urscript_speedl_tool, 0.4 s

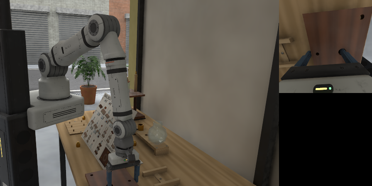R -45 537 794, 0 100 0, -90 0 -43, 100. Base. Camera 1293, 1 22 98, 100 -3 0

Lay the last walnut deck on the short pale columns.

speedl(in_tool([0.000, 0.000, 0.009, 0.00, 0.00, 0.00]), a=5)
rq_move(23)
set_base([0.000, 0.000, 0.000])
